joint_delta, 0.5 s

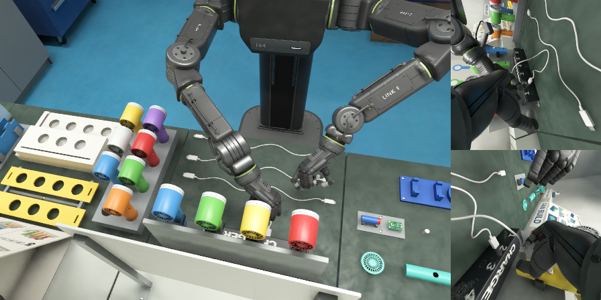R joints 95 9 -104 56 106 -30 -60, 708 54 910, 64 -1 -76, 1 100 0, 5, tips 14 24 92, 16 45 92, 6 38 53, -8 36 47, -18 35 43. L joints 120 45 -132 110 48 -26 16, 596 163 900, 59 24 -77, -38 93 0, 27, tips 13 -12 91, 13 -67 91, 5 -37 62, -8 -34 56, -18 -33 50. Torso joints 607. Base. Camera 1002 109 1701, -51 -21 -83, -24 97 -10

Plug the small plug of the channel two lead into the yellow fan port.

R500500499501499502502495t498505494i503484488m500499500r500501499l500500499 L500500500500500500500501t500500500i500499500m500500500r500500500l500500500 B500500500
